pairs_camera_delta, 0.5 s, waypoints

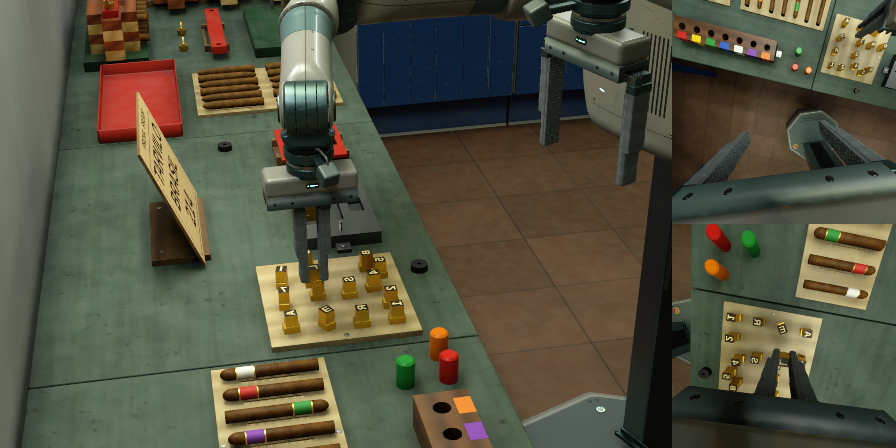R -33 69 1635, 3 88 48, -98 11 -15, 17. L 311 -87 1391, 3 88 48, -51 -40 76, 128. Base. Camera 921, -3 -88 -48

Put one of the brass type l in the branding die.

R: position x=-6 y=-104 z=+171 rotation rx=-0.1 ry=+1.1 rz=+0.4 grip=-17 | L: position x=-1 y=-1 z=+1 rotation rx=-0.1 ry=+0.0 rz=-0.1 | base forward=+0 left=+0 turn_left=+0.0
